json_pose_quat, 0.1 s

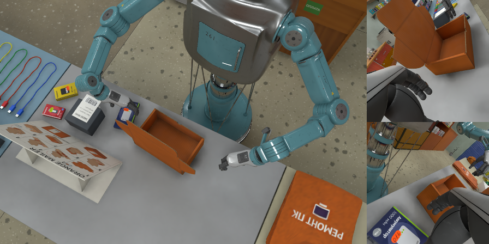R 488 -235 921, 0 0 -100, -29 96 0, 95, tips 15 -8 124, 21 102 125, 4 102 126. L 468 280 978, 0 0 -100, -64 77 0, 54, tips 15 -12 125, 21 -81 126, 4 -81 125. Base. Camera 835 305 2170, -32 -22 -92, -54 84 -1
{"right": {"position": [0.488, -0.235, 0.921], "rotation": [0.000, 0.144, -0.990, -0.002], "gripper": 0.095, "thumb": [0.015, -0.008, 0.124], "index": [0.021, 0.102, 0.125], "middle": [0.004, 0.102, 0.126]}, "left": {"position": [0.468, 0.280, 0.978], "rotation": [0.001, 0.341, -0.940, 0.001], "gripper": 0.054, "thumb": [0.015, -0.012, 0.125], "index": [0.021, -0.081, 0.126], "middle": [0.004, -0.081, 0.125]}, "base": [0.000, 0.000, 0.000]}

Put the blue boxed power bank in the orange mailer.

{"right": {"position": [0.487, -0.236, 0.889], "rotation": [0.001, 0.138, -0.990, -0.002], "thumb": [0.015, -0.008, 0.125], "index": [0.021, 0.103, 0.125], "middle": [0.004, 0.103, 0.126]}, "left": {"rotation": [0.000, 0.340, -0.940, 0.001], "index": [0.021, -0.082, 0.125], "middle": [0.004, -0.082, 0.125]}}
